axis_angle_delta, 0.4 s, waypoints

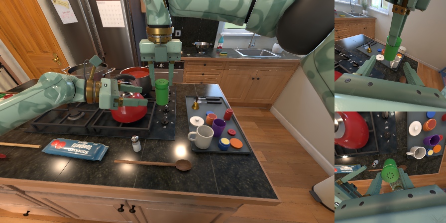R 520 -63 320, 0 0 -100, -11 -99 0, 46. L 508 11 281, 17 -94 -30, -98 -18 0, 76. Base. Head -10 39. Camera 140 -15 502, 76 -13 -63, -17 -98 0

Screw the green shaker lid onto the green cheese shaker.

right position: 0.0 0.0 0.0; gripper: 3.6
left position: 0.3 -2.3 -0.8
base: 0.0 0.0 0.0
